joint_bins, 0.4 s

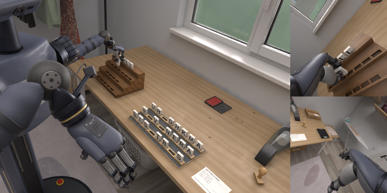R joints 102 50 -68 112 76 -98 58, 512 -203 1225, 0 0 -100, 100 0 0, 96, tips 15 -12 123, 21 106 124, 4 106 125, -13 107 122, -28 104 102. L joints -48 31 86 92 48 -69 -7, 45 783 936, -12 11 -99, -54 -84 -3, 7, tips 15 -35 124, 24 -57 126, 6 -58 125, -10 -42 56, -22 -42 51. Torso joints 720. Base. Camera 680 -490 1646, -26 78 -58, 93 36 8

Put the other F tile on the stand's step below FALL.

128 128 128 127 128 128 128 255 128 128 128 128 128 128 128 128 128 128 128 128 128 128 128 124 143 158 64 146 138 68 0 128 128 128 128 128 128 128 128 128 128 128 128 128 128 128 127 128 128 128
